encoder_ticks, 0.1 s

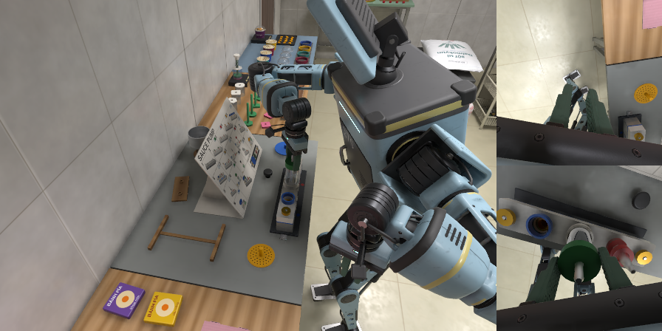R joints 101 31 -87 140 -95 94 97, 271 -95 187, 0 1 -100, 19 -98 -1, 52. L joints 144 99 -105 141 103 -107 -87, 253 403 276, 0 0 -100, 75 -66 0, 20. Torso joints 470. Base. Camera 503 768 916, -7 -76 -64, -99 11 -3
3197,2402,1060,3638,970,3114,3157,52,3684,3179,855,3651,3215,830,1056,20,470,0,0,2048

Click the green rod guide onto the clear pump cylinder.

3199,2402,1041,3637,956,3100,3156,44,3685,3179,857,3651,3217,829,1056,20,469,0,0,2048
